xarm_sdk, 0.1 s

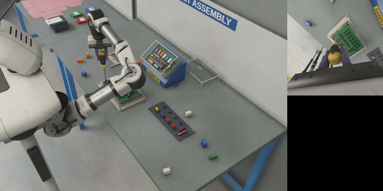R 591 271 203, 1 -1 -100, 88 -48 1, 31. Base. Camera 111 -853 1044, 40 62 -68, 83 -55 -1
arm.set_servo_cartesian([591.2, 271.4, 203.0, 179.4, 0.3, 61.3])
arm.set_gripper_position(242)
base.move(0.0, 0.0, 0.0)

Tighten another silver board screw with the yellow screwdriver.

arm.set_servo_cartesian([592.5, 270.9, 203.0, 179.6, 0.7, 91.3])
arm.set_gripper_position(168)
base.move(0.1, 0.0, 0.0)
